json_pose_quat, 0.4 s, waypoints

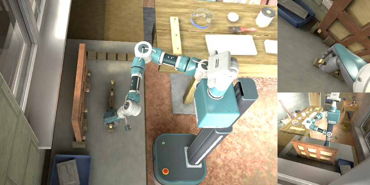R 545 22 73, 0 0 -100, 100 -2 0, 12, tips 15 28 124, 15 66 126, 6 44 74, -10 40 66, -22 39 60. Base. Camera 559 686 1615, -10 -49 -86, -99 3 10
{"arm": {"position": [0.545, 0.022, 0.073], "rotation": [0.000, 0.715, 0.699, -0.002], "gripper": 0.012, "thumb": [0.015, 0.028, 0.124], "index": [0.015, 0.066, 0.126], "middle": [0.006, 0.044, 0.074], "ring": [-0.010, 0.040, 0.066], "little": [-0.022, 0.039, 0.060]}, "base": [0.000, 0.000, 0.000]}

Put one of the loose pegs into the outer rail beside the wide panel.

{"arm": {"position": [0.545, 0.022, 0.072], "gripper": 0.004, "thumb": [0.015, 0.033, 0.124], "index": [0.015, 0.057, 0.126], "middle": [0.006, 0.043, 0.073], "ring": [-0.011, 0.040, 0.066], "little": [-0.021, 0.040, 0.060]}, "base": [-0.001, 0.000, 0.000]}
